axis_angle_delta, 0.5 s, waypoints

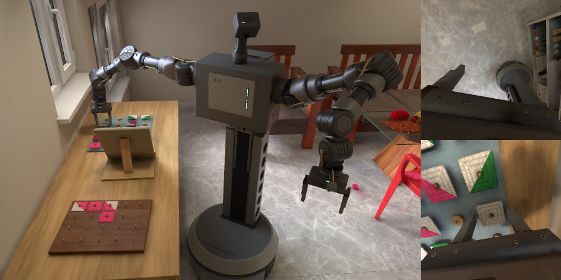R 97 -831 32, 0 0 -100, 54 -84 0, 68. L 447 481 229, 0 0 -100, 0 -100 0, 110. Base. Camera 1340 531 947, -76 -40 -51, -47 88 1

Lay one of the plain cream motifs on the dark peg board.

right position: 0.0 0.0 -0.1; rotation: 0.03 -0.02 -1.00 0.2; gripper: 4.0
left position: 0.0 0.0 0.0
base: 0.0 0.0 0.0
